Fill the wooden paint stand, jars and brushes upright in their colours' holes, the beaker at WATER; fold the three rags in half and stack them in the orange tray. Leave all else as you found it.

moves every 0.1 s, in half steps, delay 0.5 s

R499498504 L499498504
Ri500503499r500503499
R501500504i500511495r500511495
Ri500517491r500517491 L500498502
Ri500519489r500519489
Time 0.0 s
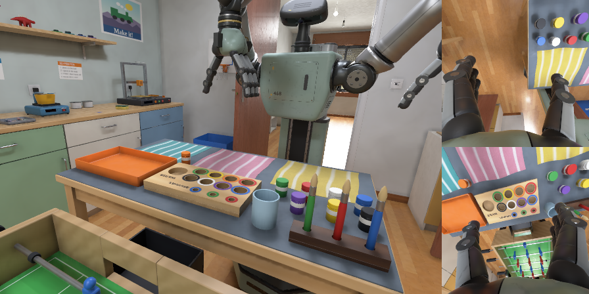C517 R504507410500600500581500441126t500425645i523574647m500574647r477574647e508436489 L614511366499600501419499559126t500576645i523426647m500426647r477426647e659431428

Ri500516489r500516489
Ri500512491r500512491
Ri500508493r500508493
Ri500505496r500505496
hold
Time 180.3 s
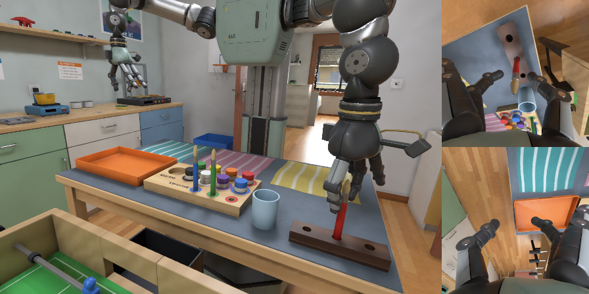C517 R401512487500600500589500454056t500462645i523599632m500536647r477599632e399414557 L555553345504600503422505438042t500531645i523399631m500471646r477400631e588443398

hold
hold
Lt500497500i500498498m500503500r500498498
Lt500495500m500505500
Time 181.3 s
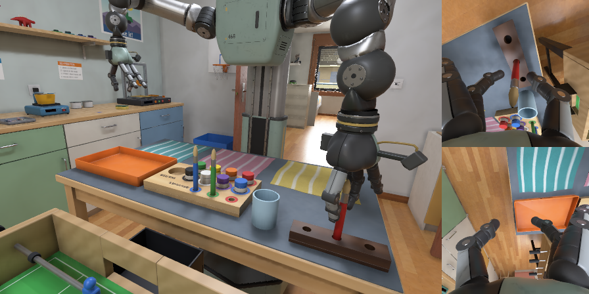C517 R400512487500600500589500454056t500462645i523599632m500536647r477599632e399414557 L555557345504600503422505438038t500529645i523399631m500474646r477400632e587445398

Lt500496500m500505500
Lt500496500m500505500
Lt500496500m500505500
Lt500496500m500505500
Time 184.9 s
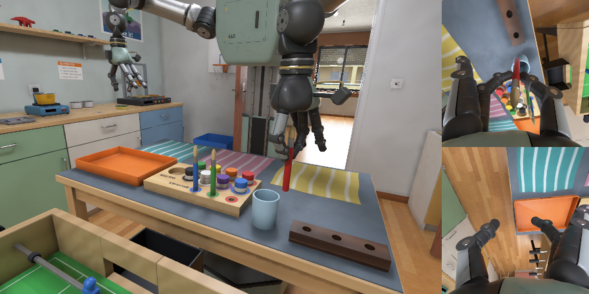C517 R401512487500600500589500454056t500462645i523599632m500536647r477599632e399414557 L531536362504600503422505438009t500515644i523416643m500489646r477419644e586434398

L445508540
L458520531
L475534519
L490542510
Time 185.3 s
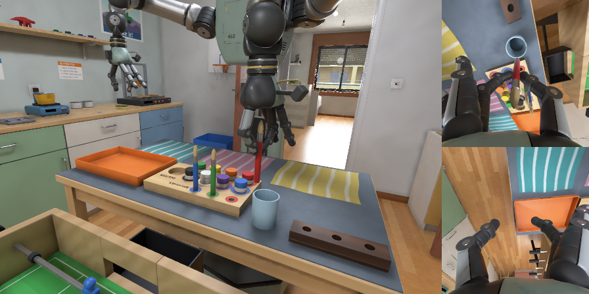C517 R400512487500600500589500454056t500462645i523599632m500536647r477599632e399414557 L518535371504600503422505438009t500515644i523416643m500489646r477419644e578434397

L499542504
L502536502
L502528502
L502518502
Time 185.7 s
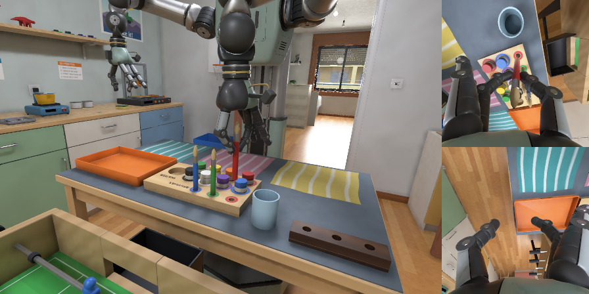C517 R400512487500600500589500454056t500462645i523599632m500536647r477599632e399414557 L507539379505600503422505438009t500515644i523416643m500489646r477419644e569436398

L502512502
L502506502
L502502502
hold
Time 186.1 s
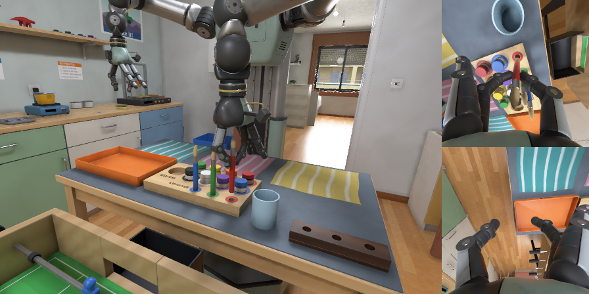C517 R400512487500600500589500454056t500462645i523599632m500536647r477599632e399414557 L506548379504600503422505438009t500515644i523416643m500489646r477419644e566441398

hold
hold
hold
L502498500
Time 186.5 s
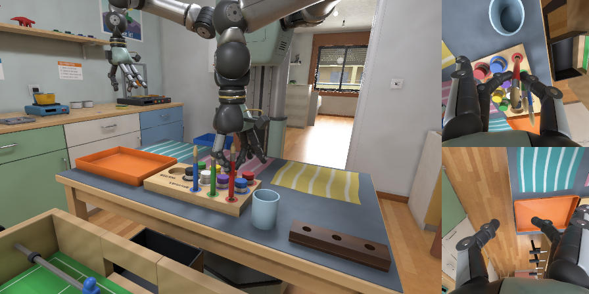C517 R400512487500600500589500454056t500462645i523599632m500536647r477599632e399414557 L506550379504600503422505438009t500515644i523416643m500489646r477419644e565443398

L504498499
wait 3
L502500502
hold
L502504502
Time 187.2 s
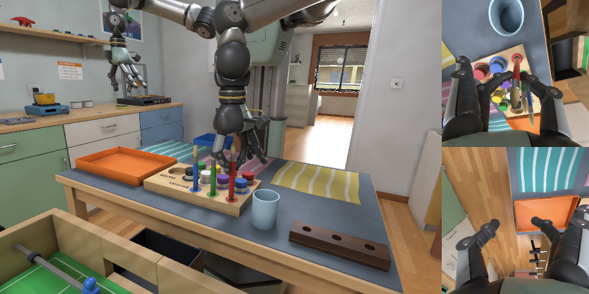C517 R400512487500600500589500454056t500462645i523599632m500536647r477599632e399414557 L506550379504600503422505438009t500515644i523416643m500489646r477419644e566443398

L502506502
L502508502
L502508502
L502506502
hold
L502500502
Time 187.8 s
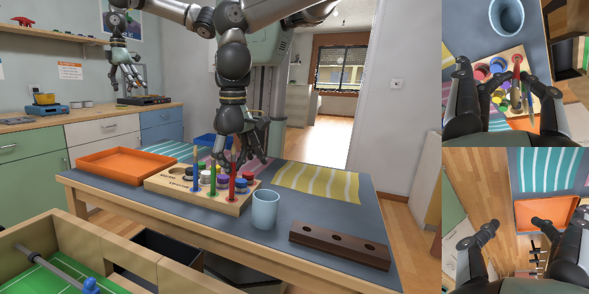C517 R400512487500600500589500454056t500462645i523599632m500536647r477599632e399414557 L506551379504600503422505438009t500515644i523416643m500489646r477419644e566443398

hold
hold
hold
L502500502
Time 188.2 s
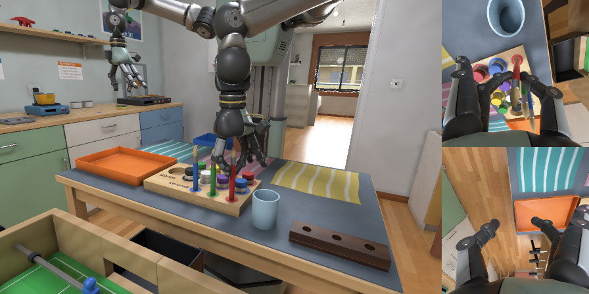C517 R400512487500600500589500454056t500462645i523599632m500536647r477599632e399414557 L506553379504600503422505438009t500515644i523416643m500489646r477419644e565444398

L502502502
L502506502
L502510502
L502512502
L500510500
L500506502
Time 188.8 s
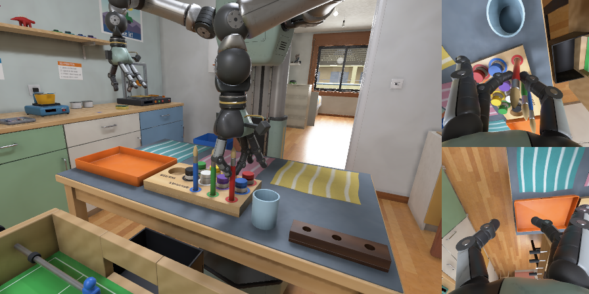C517 R400512487500600500589500454056t500462645i523599632m500536647r477599632e399414557 L506553379504600503422505438009t500515644i523416643m500489646r477419644e565445398

L502504502
hold
hold
hold
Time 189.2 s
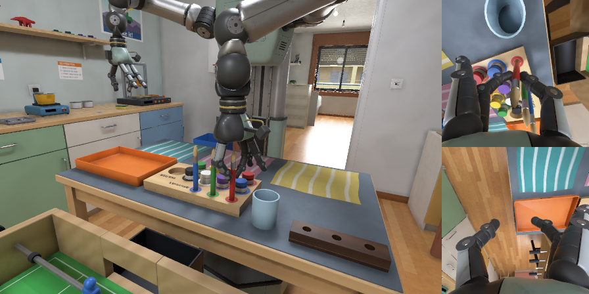C517 R400512487500600500589500454056t500462645i523599632m500536647r477599632e399414557 L506556379504600503422505438009t500515644i523416643m500489646r477419644e565446398

L502500502t500494498i500497499m500509496
Lt500501500i500499500m500501500
Lm500499500
Lt500501500i500502501
Lt500501500m500499500
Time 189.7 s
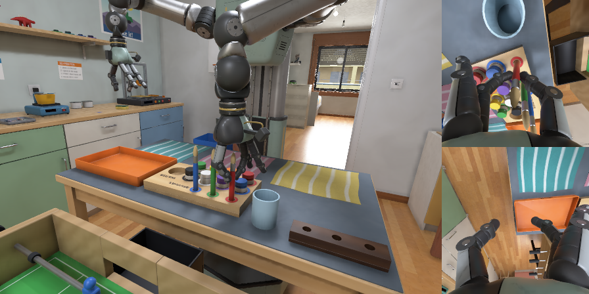C517 R400512487500600500589500454056t500462645i523599632m500536647r477599632e399414557 L506556379504600503422505438009t500515644i523416643m500489646r477419644e564447398

Lt500501500i500501500m500499500r500499499
Lt500506500i500496498m500494500r500495497
Lt500509500i500488492m500490500r500487492
Lt500512500i500488492m500488500r500487492
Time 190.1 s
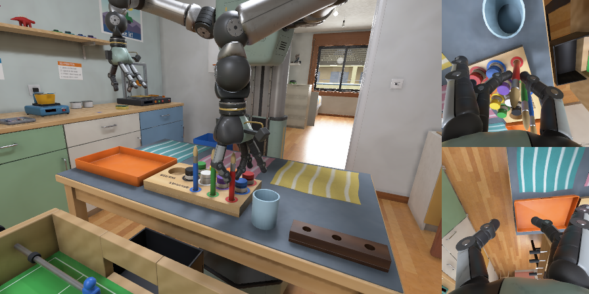C517 R400512487500600500589500454056t500462645i523599632m500536647r477599632e399414557 L506556379504600503422505438012t500517644i523415643m500487646r477419644e564447398

Lt500511500i500493495m500489500r500487491
Lt500506500i500490492r500490492
Lr500493494
Li500493494
Li500496496r500497498
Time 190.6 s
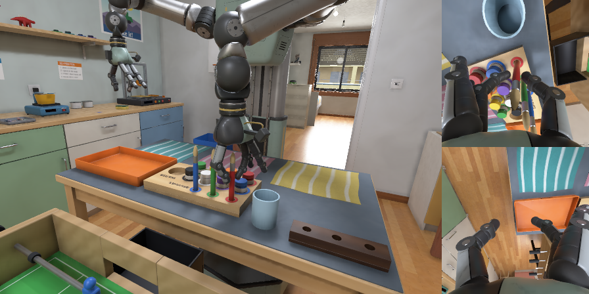C517 R400512487500600500589500454056t500462645i523599632m500536647r477599632e399414557 L506557379504600503422505438022t500521644i523411640m500482646r477414641e564447398

Li500496497
Li500497497
hold
hold
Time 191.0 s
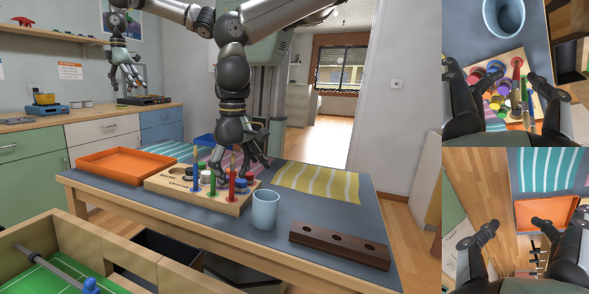C517 R400512487500600500589500454056t500462645i523599632m500536647r477599632e399414557 L506557379504600503422505438041t500530645i523402634m500472647r477400631e564447398

L502492502t500504500m500496500
L502486502t500507500m500492500e494490499
L502476502t500510500m500490500e496482499
L500464502t500512500m500489500
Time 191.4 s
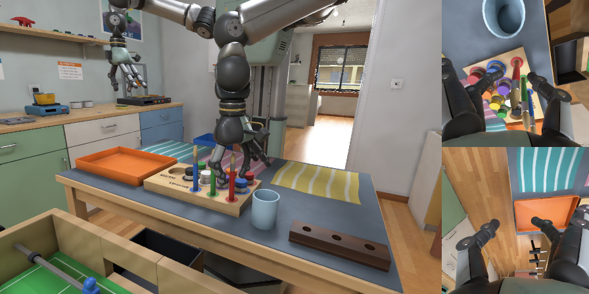C517 R400512487500600500589500454056t500462645i523599632m500536647r477599632e399414557 L506557379504600503422505438042t500530645i523398630m500471647r477397629e564447398

L502452502t500512500m500488500
L502442502t500510500m500490500
L502434502t500507500
L504430499
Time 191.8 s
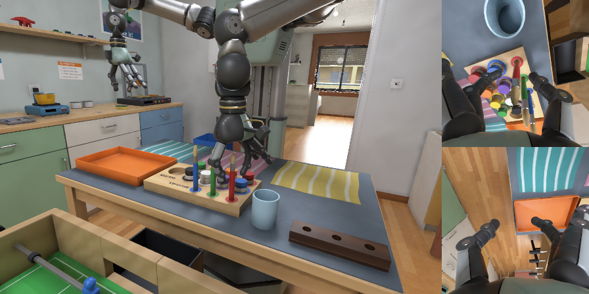C517 R400512487500600500589500454056t500462645i523599632m500536647r477599632e399414557 L506555379504600503422505438051t500534645i523397629m500467647r477397629e564446398

L518442490
L534458479e518472500
L548480467e527478501
L557500461
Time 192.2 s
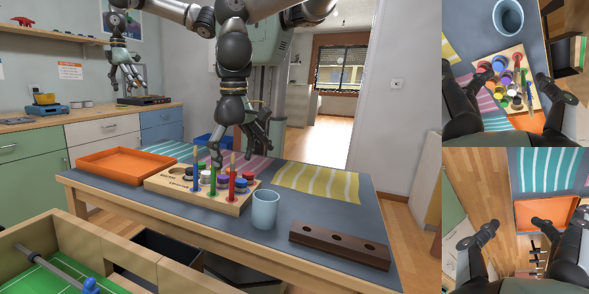C517 R400512487500600500589500454056t500462645i523599632m500536647r477599632e398414557 L506544379504600503422505438076t500547645i523397629m500454647r477397629e567440398

L559514461
L554520464
L542540475
L524556487
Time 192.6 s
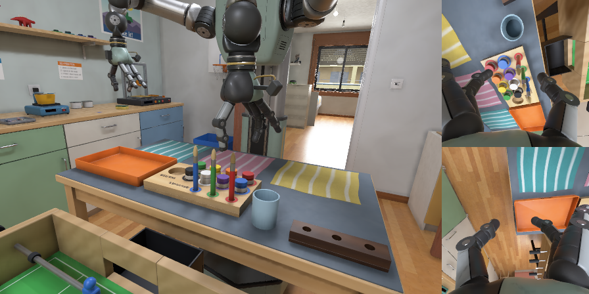C517 R400512487500600500589500454056t500462645i523599632m500536647r477599632e398413557 L511533375504600503422505438080t500549645i523397629m500452647r477397629e571433398

L511562494
L504560499
L502548502
L502536502
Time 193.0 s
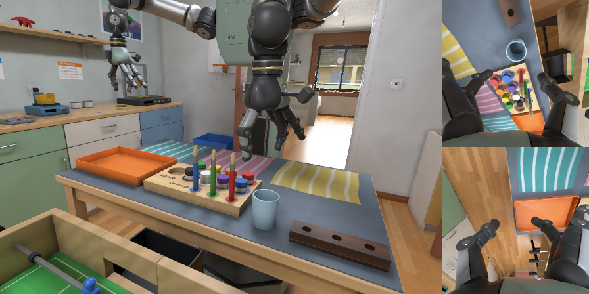C517 R401512487500600500589500454056t500462645i523599632m500536647r477599632e399414557 L522537367504600503422505438080t500549645i523397629m500452647r477397629e578433397

L502524502
L502516502
L500506502
hold
